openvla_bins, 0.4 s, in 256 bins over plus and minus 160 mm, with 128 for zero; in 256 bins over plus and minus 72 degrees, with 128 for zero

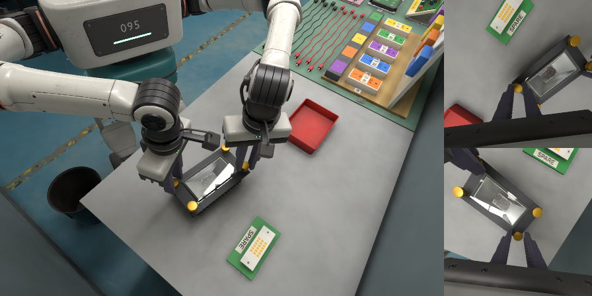R -113 78 581, -7 55 83, -33 78 -54, 30. L 58 40 620, -7 55 83, -99 8 -14, 21. Base. Camera 613, 7 -55 -84

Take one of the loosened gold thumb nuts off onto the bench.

128 128 127 122 178 204 60 128 128 128 135 79 52 0 128 128 128
